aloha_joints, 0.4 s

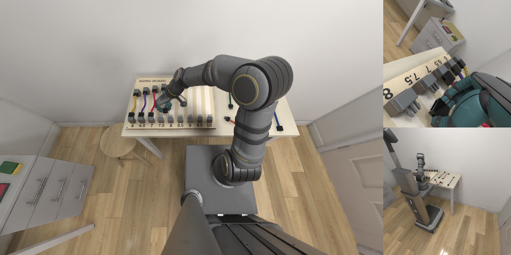R joints -3 22 31 113 39 38 -96, 352 295 853, 0 1 -100, -13 99 1, 21, tips 12 22 104, 18 55 105, 3 55 105. Torso joints 466. Base. Head 0 66. Camera -1 159 1415, 41 0 -91, 0 -100 0
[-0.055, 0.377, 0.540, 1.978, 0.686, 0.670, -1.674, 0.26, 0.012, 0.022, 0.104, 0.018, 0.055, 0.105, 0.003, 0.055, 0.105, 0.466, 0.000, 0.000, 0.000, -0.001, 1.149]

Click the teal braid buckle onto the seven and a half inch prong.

[-0.117, 0.360, 0.548, 2.014, 0.730, 0.529, -1.549, 0.08, 0.015, 0.041, 0.099, 0.017, 0.042, 0.101, 0.003, 0.050, 0.103, 0.466, 0.000, 0.000, 0.000, -0.001, 1.148]
